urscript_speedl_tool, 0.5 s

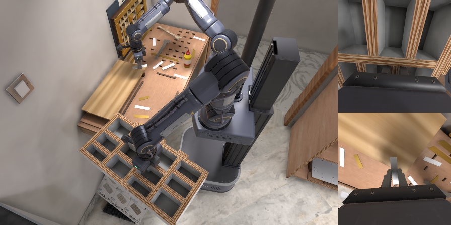R -187 935 976, 0 100 0, -24 0 97, 17. L -87 836 321, 0 100 0, 59 0 80, 18. Base. Camera 1879, -1 83 56, 100 2 0

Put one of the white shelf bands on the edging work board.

speedl(in_tool([0.046, 0.040, 0.078, 0.01, 0.01, -0.28]), a=5) # right
rq_move(227) # right
speedl(in_tool([0.000, 0.000, 0.000, 0.00, 0.00, 0.00]), a=5) # left
rq_move(255) # left
set_base([0.000, 0.000, 0.000])
